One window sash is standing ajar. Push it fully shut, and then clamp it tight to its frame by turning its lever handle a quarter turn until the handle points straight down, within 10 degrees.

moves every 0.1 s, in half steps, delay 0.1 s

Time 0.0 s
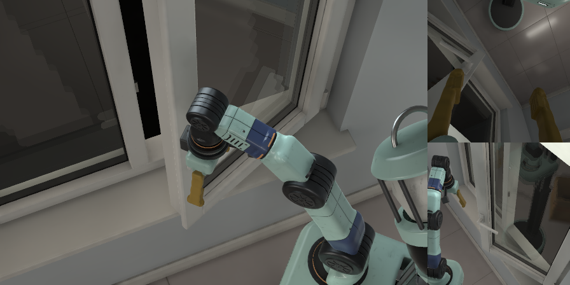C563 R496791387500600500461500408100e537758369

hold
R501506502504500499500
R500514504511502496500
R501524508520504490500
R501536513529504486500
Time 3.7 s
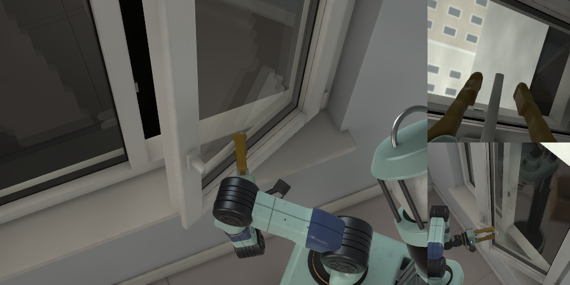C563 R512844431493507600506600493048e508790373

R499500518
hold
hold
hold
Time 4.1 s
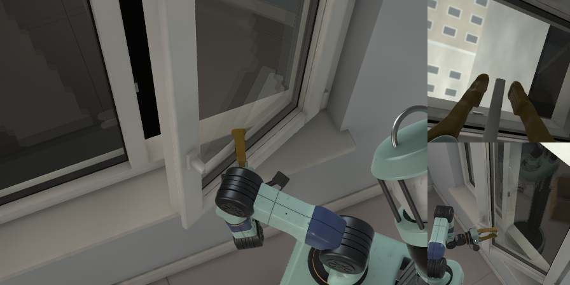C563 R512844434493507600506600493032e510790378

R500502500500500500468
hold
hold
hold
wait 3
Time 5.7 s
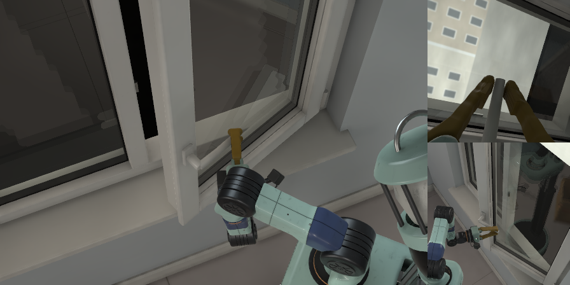C563 R509844437496507600506600493016e510790379

R438500566499510503500
R443500566499510503500
R450500563499512503500
R456500561499510503500
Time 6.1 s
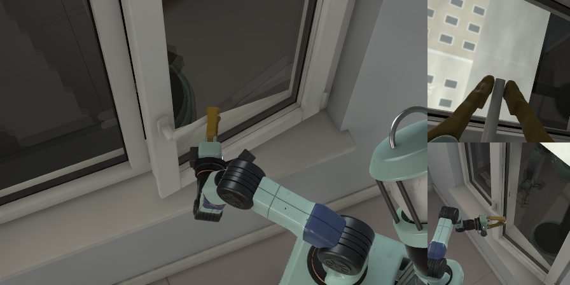C563 R497844451505507600505600492016e511792383

R463500554501508502500
R470500544501506502500
R480502532500506500500
R487502520500504500500
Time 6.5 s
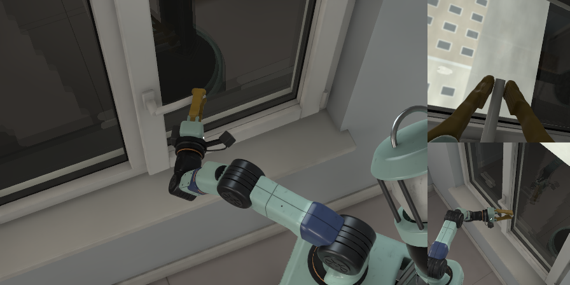C563 R490844462513507599503600492016e511800387

R494502511
hold
hold
R493512509496500512500
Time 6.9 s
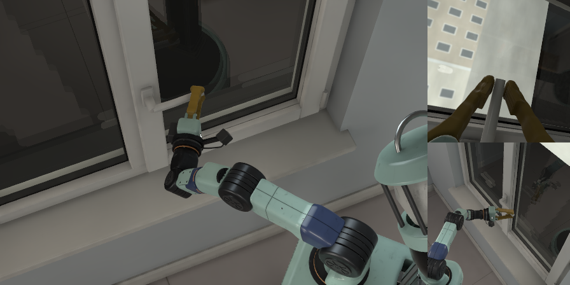C563 R489844463514507599504600492016e511804387

R492524507490500523500
R490540508485498532500
R488554507480498536500
R484558504479500539500
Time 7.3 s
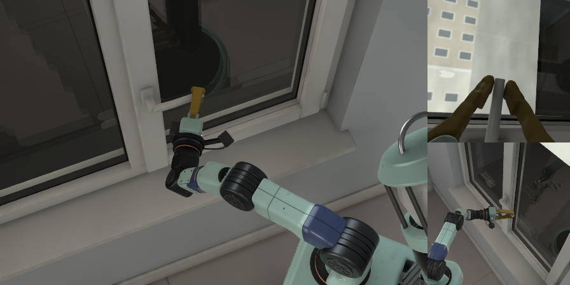C563 R489847463512513598487598488016e511803387

R480558504479500539500
R477558503479498539500
R472556500479498539500
R470556499477498539500
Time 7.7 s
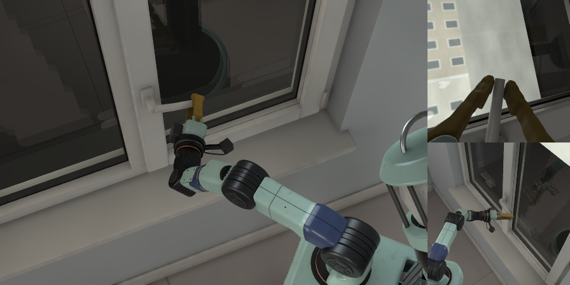C563 R487854462507526596461590479016e512802388

R466554496477498539500
R461552494477496539500
R458548493479496539500
R455544490480496541500
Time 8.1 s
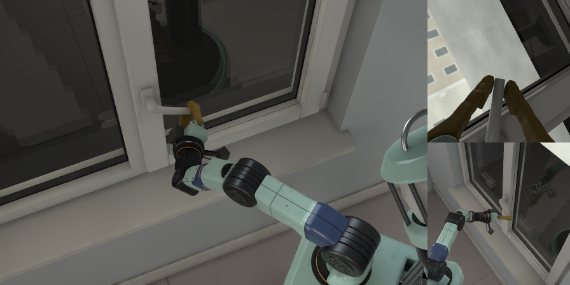C563 R484861460498537593439573469016e512802388

R452542489480496541500
R450540488480496541500
R447536487480496541500
R444532484480494541500
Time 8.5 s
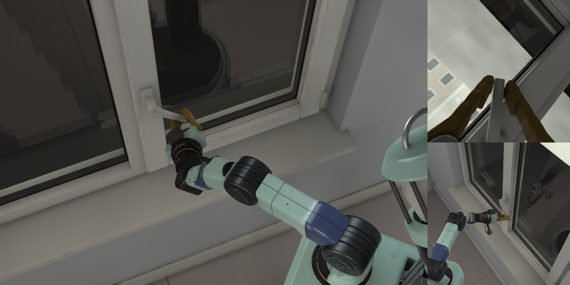C563 R478866458486544589422550463017e512802389

R442528485482494540500
R441524483482494540500
R439520482482496540500
R437516482482496540500
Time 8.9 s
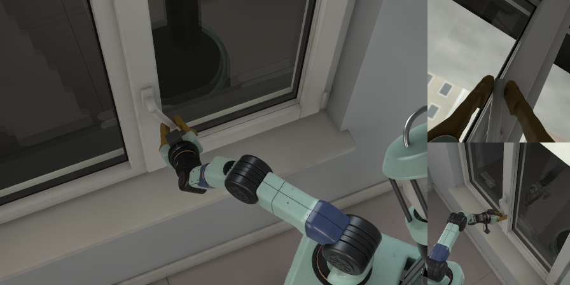C563 R472870456473548583412522458017e513802389

R437512482482496540500
R439506483484494536500
R445504486489496530500
R458502491493496520500
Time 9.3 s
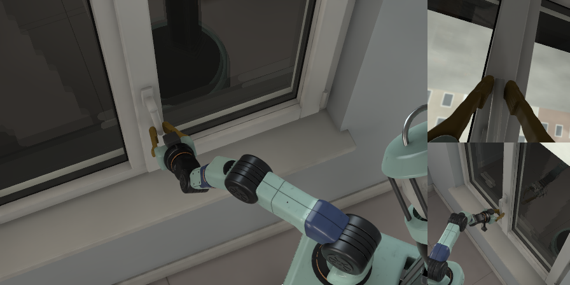C563 R465871453460548578410495457017e513803390

R465502494
hold
hold
R485502500505496491510
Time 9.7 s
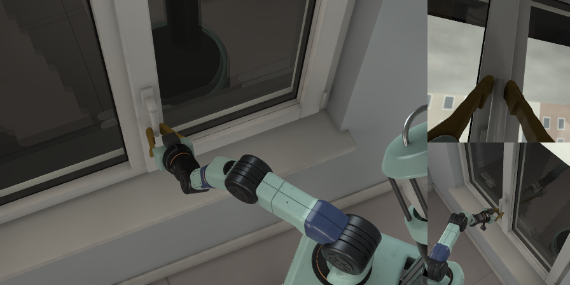C563 R464871452458548577410490457017e513803390

R494502502510496481524
R496502501507498486500
R494502500502498495500
R496502501
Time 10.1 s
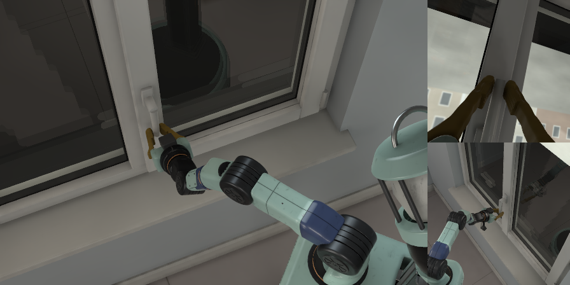C563 R463872452461549578410500456021e512803389

R500500504
hold
R502496499501500502515
R509490484
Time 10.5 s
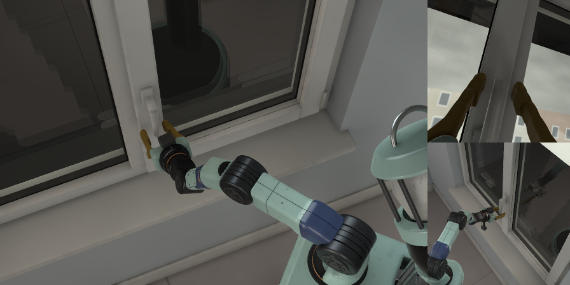C563 R463872453461549578410500455045e513803389

R517480467500500500516
R527468444
R534458430
R533458433
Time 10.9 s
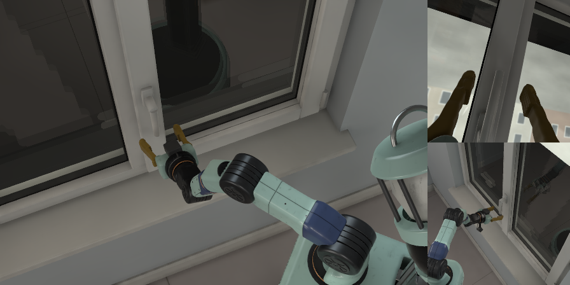C563 R468867444461549578411500455070e512795387

R527468448
R515482472
hold
hold
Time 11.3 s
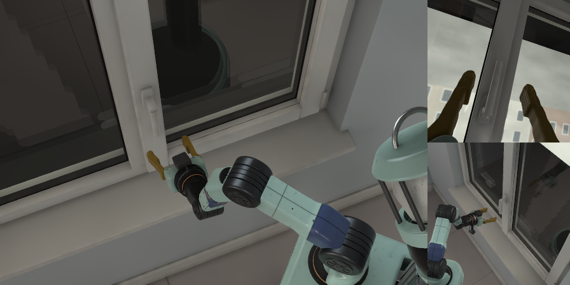C563 R472861435461549578411500455070e513785381

R500502500
hold
hold
hold
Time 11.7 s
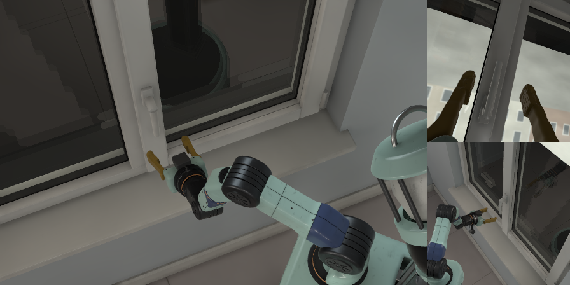C563 R472861435461549578411500455070e513785381

hold
hold
hold
hold
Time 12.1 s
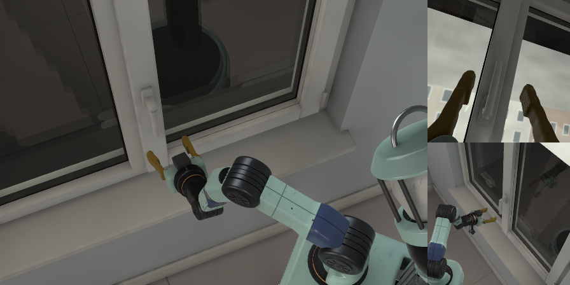C563 R472861435461549578411500455070e513785381

hold
hold
hold
hold
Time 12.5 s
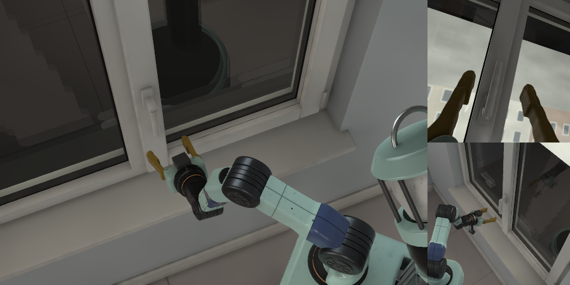C563 R472861435461549578411500455070e513785381

done
